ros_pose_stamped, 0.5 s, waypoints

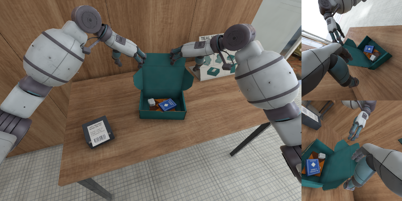R 778 -137 1072, 45 10 -89, 21 95 21, 95, tips 21 0 153, 30 116 155, 6 116 154. L 765 130 1078, 39 0 -92, 0 100 0, 76, tips 21 -10 153, 30 -106 155, 6 -107 154. Base. Head 2 48. Camera 191 4 1450, 67 3 -74, 4 -100 0
right_pose: {position: {x: 0.7777, y: -0.1370, z: 1.0725}, orientation: {x: 0.128, y: 0.963, z: 0.081, w: 0.225}}
right_gripper: {position: 0.0954}
right_thumb: {thumb_x: 0.0211, thumb_y: 0.0002, thumb_z: 0.1532}
right_index: {index_x: 0.0296, index_y: 0.1155, index_z: 0.1548}
right_middle: {middle_x: 0.0056, middle_y: 0.1165, middle_z: 0.1543}
left_pose: {position: {x: 0.7650, y: 0.1297, z: 1.0780}, orientation: {x: 0.002, y: 0.980, z: 0.002, w: 0.198}}
left_gripper: {position: 0.0764}
left_thumb: {thumb_x: 0.0211, thumb_y: -0.0096, thumb_z: 0.1528}
left_index: {index_x: 0.0301, index_y: -0.1062, index_z: 0.1547}
left_middle: {middle_x: 0.0058, middle_y: -0.1065, middle_z: 0.1540}
base: {forward: 0.0000, left: 0.0000, turn_left: 0.000}
head: {pan: 0.041, tilt: 0.831}

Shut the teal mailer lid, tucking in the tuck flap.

right_pose: {position: {x: 0.7829, y: -0.1127, z: 1.0784}, orientation: {x: 0.279, y: 0.910, z: 0.172, w: 0.254}}
right_gripper: {position: 0.0965}
right_thumb: {thumb_x: 0.0212, thumb_y: 0.0000, thumb_z: 0.1532}
right_index: {index_x: 0.0295, index_y: 0.1158, index_z: 0.1548}
right_middle: {middle_x: 0.0057, middle_y: 0.1174, middle_z: 0.1552}
left_pose: {position: {x: 0.7635, y: 0.1390, z: 1.0799}, orientation: {x: 0.001, y: 0.981, z: 0.003, w: 0.196}}
left_gripper: {position: 0.0767}
left_thumb: {thumb_x: 0.0212, thumb_y: -0.0093, thumb_z: 0.1528}
left_index: {index_x: 0.0300, index_y: -0.1061, index_z: 0.1546}
left_middle: {middle_x: 0.0058, middle_y: -0.1067, middle_z: 0.1540}
base: {forward: 0.0001, left: 0.0000, turn_left: 0.000}
